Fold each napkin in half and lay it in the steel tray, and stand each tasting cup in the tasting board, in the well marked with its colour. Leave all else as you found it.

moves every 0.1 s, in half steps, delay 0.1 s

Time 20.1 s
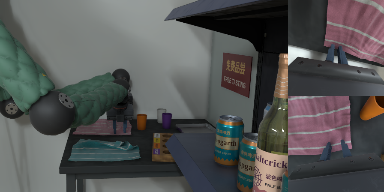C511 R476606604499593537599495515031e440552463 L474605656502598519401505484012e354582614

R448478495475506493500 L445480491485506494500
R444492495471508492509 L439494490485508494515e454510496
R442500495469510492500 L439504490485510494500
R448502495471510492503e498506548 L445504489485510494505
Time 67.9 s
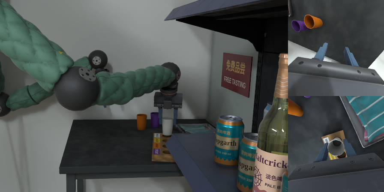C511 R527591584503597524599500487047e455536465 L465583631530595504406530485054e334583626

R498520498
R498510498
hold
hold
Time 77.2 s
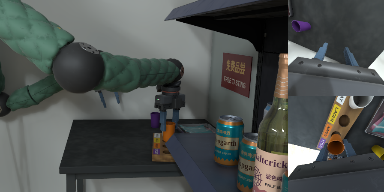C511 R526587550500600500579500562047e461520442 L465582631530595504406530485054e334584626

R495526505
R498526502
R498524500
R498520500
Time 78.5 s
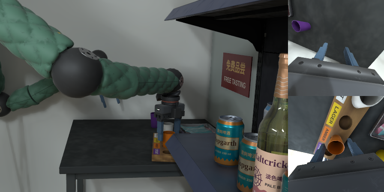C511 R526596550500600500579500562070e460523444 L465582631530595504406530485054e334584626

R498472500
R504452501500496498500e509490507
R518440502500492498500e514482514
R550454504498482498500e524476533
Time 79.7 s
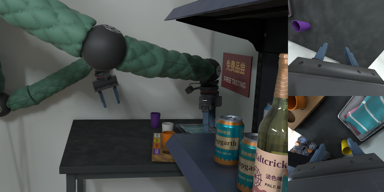C511 R567587554508600498541499591073e472509465 L465582631530595504406530485054e334584626

R576500508497474496500
R550498504497482496500
R528498502497488496500
R512496498
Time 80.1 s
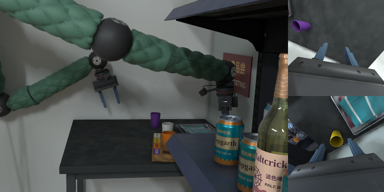C511 R581587555511599497525500597073e475504481 L465583631530595504406530485054e334584626

R504494499500498498500
hold
R496498499
hold
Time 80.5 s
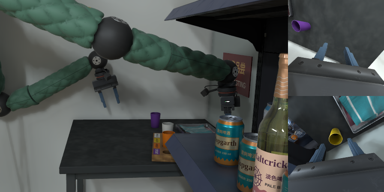C511 R583587555512599497523500597073e476503484 L465582631530595504406530485054e334584626

hold
hold
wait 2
R497496496
hold
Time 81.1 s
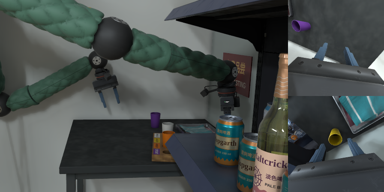C511 R583587556512599497523500597073e476503484 L465582631530595504406530485054e334584626

hold
R496494499
hold
hold
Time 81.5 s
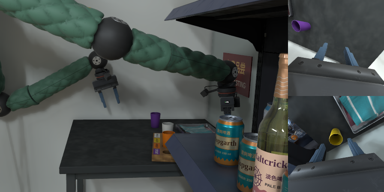C511 R583587555512599497523500597073e476503483 L465583631530595504406530485054e334584626

R498506500
R498518500500500500495
R498532500
R500538500500500500493
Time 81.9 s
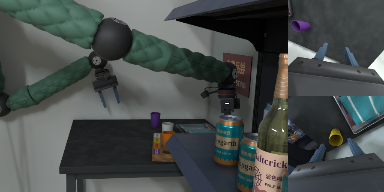C511 R583590555512599497523500597073e475504485 L465582631530595504406530485054e334584626

R498534500
R496520499
R497508496
hold
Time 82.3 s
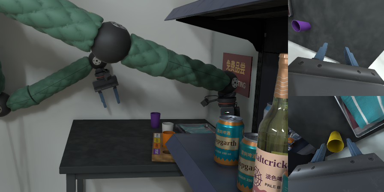C511 R583597555511599497523500597066e474506490 L465583631530595504406530485054e334584626

hold
R496496499500500500477
R496496499
hold
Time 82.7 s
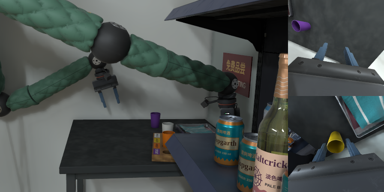C511 R584598555511599497523500597050e474506491 L465582631530595504406530485054e334584626

hold
hold
R494494497500500500494
hold
hold
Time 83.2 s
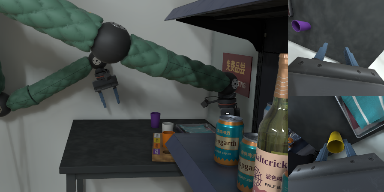C511 R583598555511599497523500597047e474506491 L465583631530595504406530485054e334584626

hold
R490484501500504500500
R479472503500508500500
R461456505502516500500e499506474
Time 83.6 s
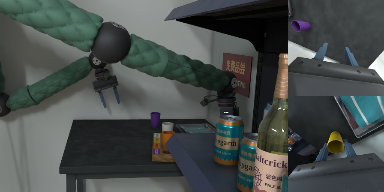C511 R582596556511599496525501597047e474506490 L465583631530595504406530485054e334584626

R442448509502524500500
R426460511502530500500
R418478514500534502500
R411492517500538502500
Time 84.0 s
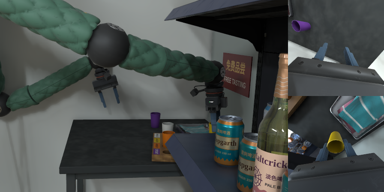C511 R569588558511599495543499590047e474508475 L465582631530595504406530485054e334584626

R413496519500538502500
R411498517500538502500
R411498517500538502500e481534490
R411498515500536500500
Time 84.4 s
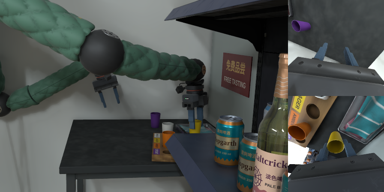C511 R551587562509599492567500575047e471512466 L465583631530595504406530485054e334584626

R411496517500536500500
R417498516500534500500
R430498511500530500500
R448498509498522500500
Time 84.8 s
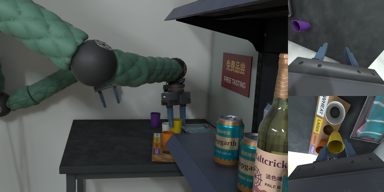C511 R533588565507599491584499554047e467519461 L465582631530595504406530485054e334584626

R471498504498512500500
R483498504500506502500
hold
hold
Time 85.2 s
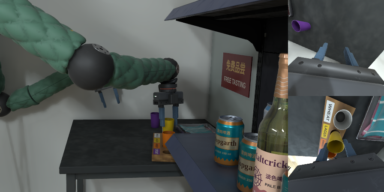C511 R527588566505599489588500547047e465521460 L465583631530595504406530485054e334584626

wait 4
R498498500
hold
R498498500
hold
hold
R498506498
R501516494
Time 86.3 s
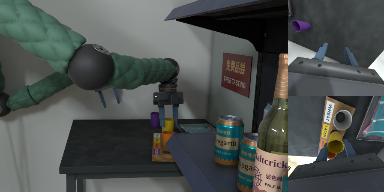C511 R527588566505599489588500547047e465521460 L465582631530595504406530485054e334584626

R499524494
R498526498
R498524500500500498500
R498518500e493514519
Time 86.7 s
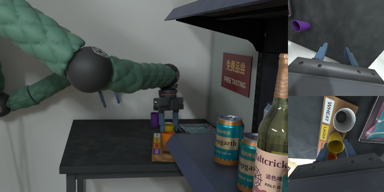C511 R527594565505599489588500547047e464523461 L465582631530595504406530485054e334584626

R498510500
hold
hold
R498498500500500500523
hold
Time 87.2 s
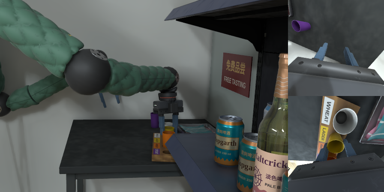C511 R527596565506599489588500547047e463525461 L465582631530595504406530485054e334583626

hold
hold
hold
hold
R498494500
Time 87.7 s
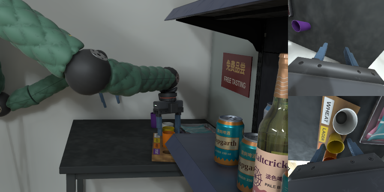C511 R527596565506599489588500547070e463525461 L465582631530595504406530485054e334583626

R498484500
R498472500
R497450508
R493438521
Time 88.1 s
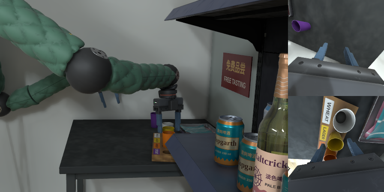C511 R527593566506599489588500547070e464524461 L465582631530595504406530485054e334583626

R489454555504500501500
R485484585504500502500
R482498605504500502500e503510603
R482500605504500502503e499510603
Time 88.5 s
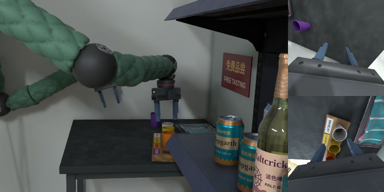C511 R525585580505600491588500547070e466521469 L465582631530595504406530484054e334583626

R481500604506500503500e497506604
R483500603e493500604
R481500598504502501500
R481500598506500501500
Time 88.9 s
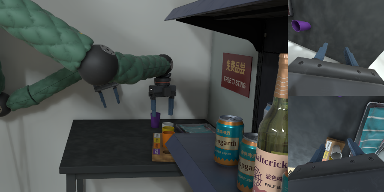C511 R522586603503600494588500547073e465522489 L465583631530595504406530485054e334584626

R483500603506500501500
R483500601506500501500
R482500592506500501500
R486498579504500501500e476490596
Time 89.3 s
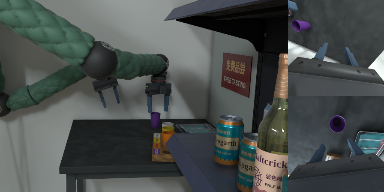C511 R518587625501600498589500546073e463520510 L465583631530595504406530484054e334584626

R489498553
R492498529502500500500
R499496510
R498496504502500500500
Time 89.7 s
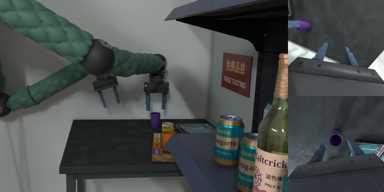C511 R517588636500600499589500546073e460519522 L465583631530595504406530485054e334584626

hold
hold
hold
hold
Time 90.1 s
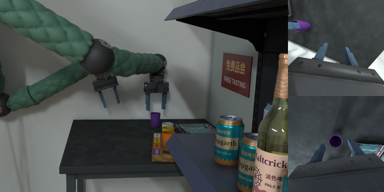C511 R516588637500600500589500546073e460519523 L465583631530595504406530484054e334584626

hold
R499496494
hold
hold
hold
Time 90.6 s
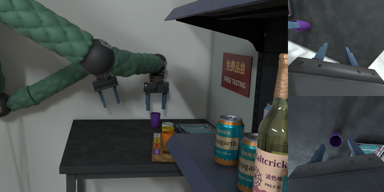C511 R516588636500600500589500546073e460519523 L465583631530595504406530484054e334584626

R498504498
R498516498500500500495
R497530496
R499538494502500500493
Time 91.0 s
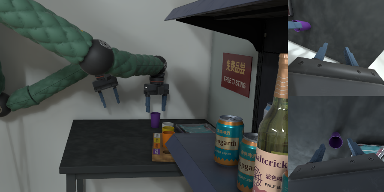C511 R516591636500600500589500546073e459519524 L465583631530595504406530484054e334584626

R499532492
R499522494
R499510496
hold
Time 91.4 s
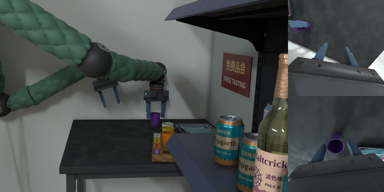C511 R517598635500600500589500546066e458522524 L465583631530595504406530484054e334584626

hold
R498496498500500500477
hold
hold
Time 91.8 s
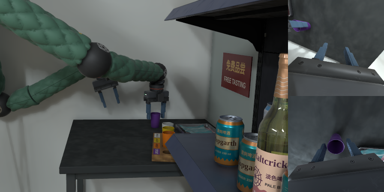C511 R517598635500600500589500546054e457522524 L465583631530595504406530484054e334584626

hold
hold
R498496498500500500495
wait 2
R496482498
